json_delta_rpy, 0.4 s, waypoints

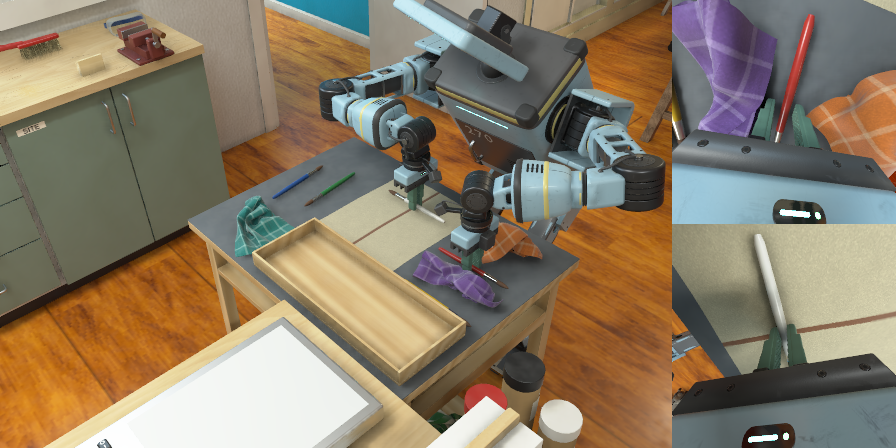R 418 -5 866, -1 -1 -100, 100 0 -1, 10. L 497 250 864, 0 0 -100, -100 -3 0, 26. Base. Camera 1425 945 1890, -48 -62 -62, -76 65 -6

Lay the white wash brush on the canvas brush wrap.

{"right": {"position": {"x": 0.1, "y": 0.0, "z": -1.7}, "rotation": {"roll": 0.0, "pitch": 0.0, "yaw": -0.1}, "grip": 0.07}, "left": {"position": {"x": -0.1, "y": 0.0, "z": -0.6}, "rotation": {"roll": 0.3, "pitch": -0.2, "yaw": -0.4}}, "base": {"forward": 0.1, "left": -0.5, "turn_left": 0.0}}
